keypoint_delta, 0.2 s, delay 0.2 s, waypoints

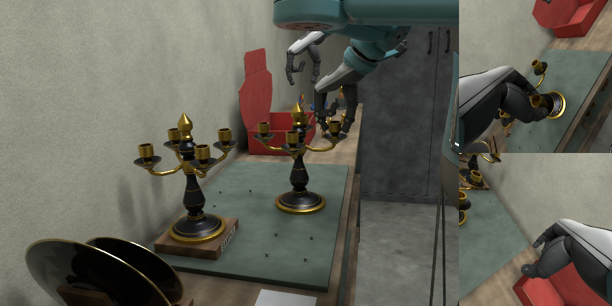R 196 145 1109, 0 100 0, -100 0 1, 28, tips 15 17 124, 15 76 125, 6 44 74. L 208 207 803, 1 100 0, 76 -1 -65, 17, tips 15 -24 124, 15 -70 125, 6 -43 74. Camera 408, -2 30 95, 100 8 0

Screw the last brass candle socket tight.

R501499500500500500500500500t500500500i500501500m500500500 L501499500502500531494500470t500500500i500502500m500500500
